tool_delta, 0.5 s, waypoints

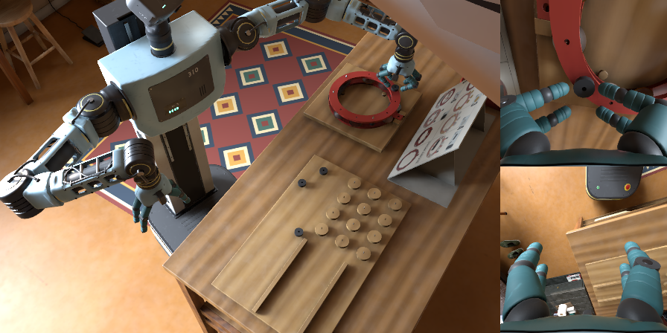R -304 1034 620, 0 100 0, 78 0 62, 112, tips 19 -66 131, 19 66 131, -19 66 131, -19 -66 131. L 416 1192 1167, 0 100 0, -89 0 45, 33, tips 19 25 109, 19 -25 109, -19 -25 109, -19 25 109. Base. Camera 1248, -6 81 58, 100 7 0

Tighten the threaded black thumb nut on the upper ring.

R500500500500500500500t500500500r500500500 L516519499500500340501t500500501i500499501m500501500r500500500 B500500500
